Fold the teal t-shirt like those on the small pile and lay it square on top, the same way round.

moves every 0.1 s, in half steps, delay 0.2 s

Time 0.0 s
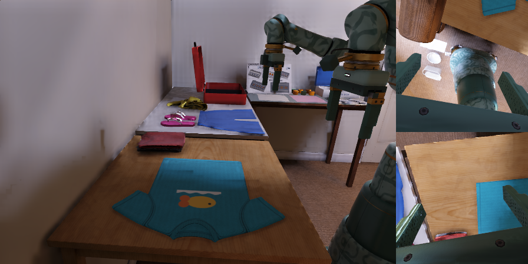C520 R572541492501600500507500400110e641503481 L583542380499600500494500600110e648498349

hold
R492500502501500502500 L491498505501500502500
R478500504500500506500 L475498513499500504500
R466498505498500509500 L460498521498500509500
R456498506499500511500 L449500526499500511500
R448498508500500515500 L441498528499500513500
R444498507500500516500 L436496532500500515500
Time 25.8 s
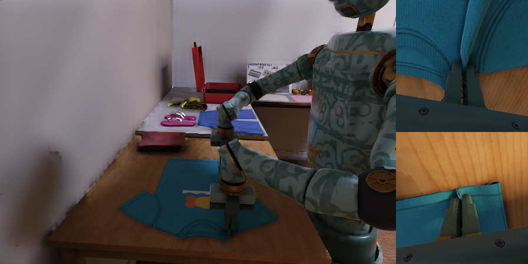C520 R528618478500600500600500494003e567552538 L522617381500600500600500493004e572553329

hold
hold
R501494502 L499494498
R501482502 L499482498
R498472501 L498470499
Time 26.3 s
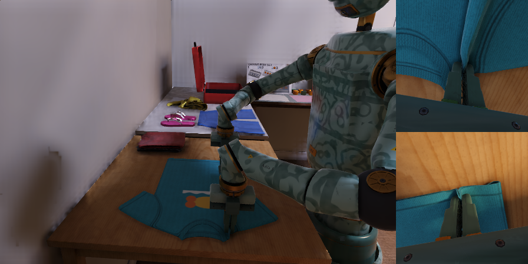C520 R528618478500600500600500494003e568552538 L523617381500600500600500493004e572553329

R496466501 L498466501
R494462502 L494462500
R493462504 L491460498
R492458502 L489458499
R490456501501500502500 L490456501499500502500
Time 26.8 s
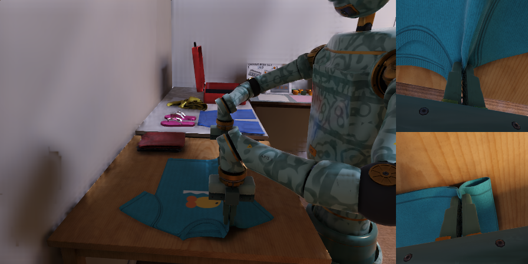C520 R527610478500600500600500494003e566548539 L521609381500600500600500494004e570549328

R484454500502500506500 L485454500500500506500
R482452503501500510500 L482452501501500510500
R480452501501500512500 L478452502501500512500
R476452502501500512500 L476452502501500512500
R474452503501500512500 L473452501501500512500
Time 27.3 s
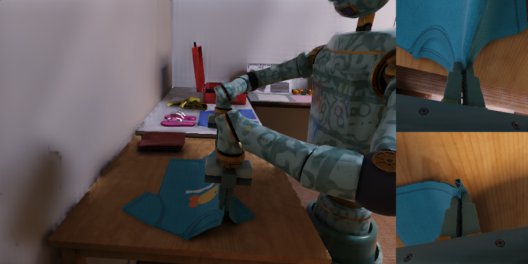C520 R523597479494600500600506494003e563541541 L517596381493600500600507494004e567543326

R474454503501500512500 L473454501501500512500
R473456501501500510500 L473454501501500510500
R471458502500500508500 L473456501500500508500
R471460502500500508500 L471460502500500508500
R471462502501500510500 L471462502500500508500
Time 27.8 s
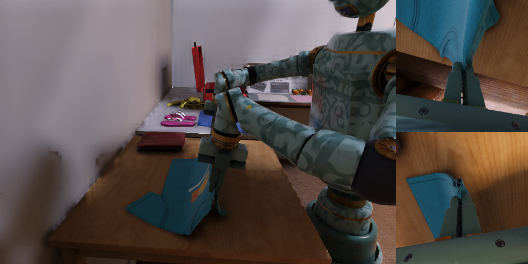C520 R515585479484599501599516494003e561534541 L509583381484599501598516494004e565538326

R472464503500500508500 L472466503500500508500
R474468503500500508500 L474468503500500508500
R475470500 L476472502500500508500
R477474500502500506500 L477474500500500506500
R478476502502500506500 L477476500500500506500
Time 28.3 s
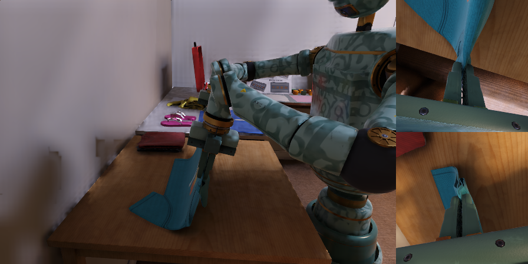C520 R508576480478598501597522494003e559531541 L503575382478597501597522494004e562536328

R482482503502502506500 L482480501
R490490503 L490488503
R496496501501500502500 L498496501501500502500
R500498500
hold
